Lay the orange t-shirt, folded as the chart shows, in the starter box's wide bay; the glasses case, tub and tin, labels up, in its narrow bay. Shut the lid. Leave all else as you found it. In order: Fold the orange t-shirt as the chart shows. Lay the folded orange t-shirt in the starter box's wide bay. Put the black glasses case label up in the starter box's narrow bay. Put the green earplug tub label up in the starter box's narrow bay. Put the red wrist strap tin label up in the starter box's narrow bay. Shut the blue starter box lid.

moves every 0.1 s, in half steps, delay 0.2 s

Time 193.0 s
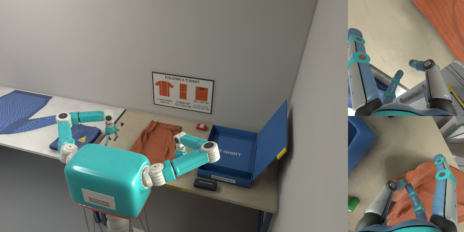C535 R507839598502600499404502527000t500494624i575500622m500506624r425500621e548765542 L383833653500600500595500469022t500518623i596500609m500483623r404500608e315774629

R470462499499504496500
R466464498
R466466500499504498500
R466470500499504496500
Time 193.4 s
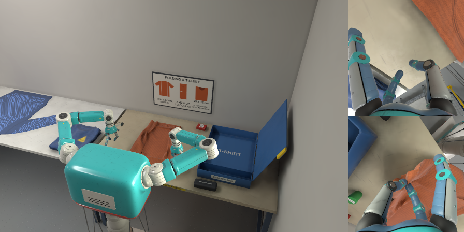C535 R500831598504600499404505529000t500494624i575500622m500506624r425500621e545761546 L383833653500600500595500469022t500518623i596500609m500483623r404500608e315774629

R466476500499504496500
R465478503499502496500
R464480505499500496500e476482531
R462482506499500496500e473484534
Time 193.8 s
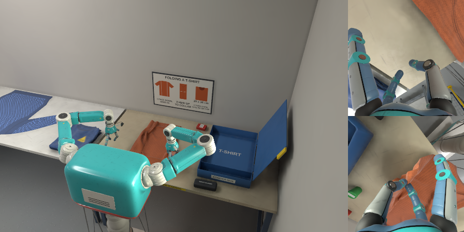C535 R493825599507600498405508531000t500494624i575500622m500506624r425500621e542759551 L383833653500600500595500469022t500518623i596500609m500483623r404500608e315774629

R460482506498500494500
R458482505
R456486506499500496500
R454488508498500494500
